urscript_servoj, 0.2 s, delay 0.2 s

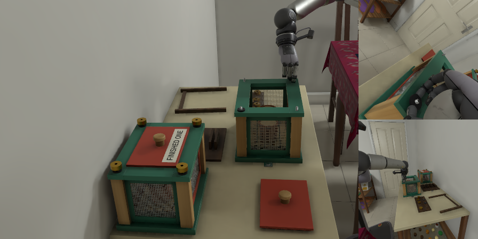R joints 131 72 45 116 -53 -54 -54, 413 -168 156, 0 0 -100, 18 98 0, 9, tips 15 24 91, 15 53 92, 6 37 56, -9 35 50. Torso joints 738. Base. Camera 826 1042 661, -3 -90 -44, -99 8 -9
servoj([2.2789, 1.2593, 0.7768, 2.0208, -0.9261, -0.9402, -0.9379])
rq_move(228)
set_thumb([0.015, 0.024, 0.091])
set_index([0.015, 0.053, 0.092])
set_middle([0.006, 0.037, 0.056])
set_ring([-0.009, 0.035, 0.050])
set_torso([0.738])
set_base([0.000, 0.000, 0.0000])

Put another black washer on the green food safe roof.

rq_move(208)
set_thumb([0.015, 0.020, 0.090])
set_index([0.015, 0.057, 0.092])
set_base([0.000, 0.000, -0.0002])
